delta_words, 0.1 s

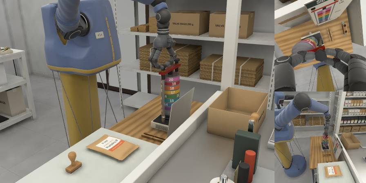R 122 422 1438, 0 100 0, -84 0 -55, 23, tips 0 -25 158, 15 22 160, -15 21 160. Base. Camera 1556, -1 36 93, 100 4 0

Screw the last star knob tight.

R near 1 cw 24 close 14t500509496i500492496m500492496 B500500500
